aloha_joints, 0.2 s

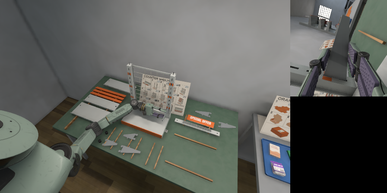R joints -27 59 66 72 45 56 150, 834 -310 901, 0 -100 0, -31 0 -95, 38. Torso joints 619. Base. Camera 140 -499 1796, 64 31 -70, 41 -91 -2
[-0.473, 1.025, 1.148, 1.250, 0.780, 0.978, 2.615, 0.32, 0.619, 0.000, 0.000, 0.000]

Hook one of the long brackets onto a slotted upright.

[-0.472, 1.017, 1.149, 1.246, 0.784, 0.971, 2.622, 0.22, 0.619, 0.000, 0.000, 0.000]
